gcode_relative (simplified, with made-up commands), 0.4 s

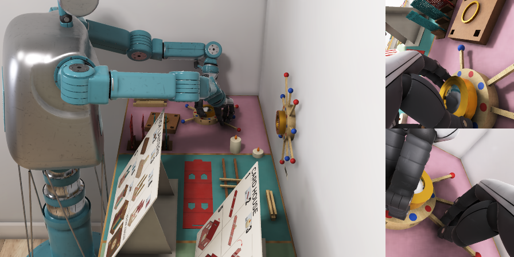R 609 26 21, 5 3 -100, 84 53 6, 0, tips 15 40 124, 20 55 125, 4 55 125. L 568 101 38, 17 -19 -97, 73 69 -1, 62, tips 15 -8 125, 21 -86 125, 4 -85 125. Base. Camera -50 -1600 1067, 27 81 -52, 95 -31 1

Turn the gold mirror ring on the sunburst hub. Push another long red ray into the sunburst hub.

T1 G91 G1 X1.7 Y-3.0 Z3.0 A-0.3 B0.3 C-0.5 S9.4
T1 M100 (thumb) -1.7 -16.4 4.3
T1 M100 (index) 0.3 11.8 2.7
T1 M100 (middle) -0.2 9.9 2.2
T2 G91 G1 X0.0 Y0.0 Z0.0 A0.0 B0.0 C0.0 S47.5
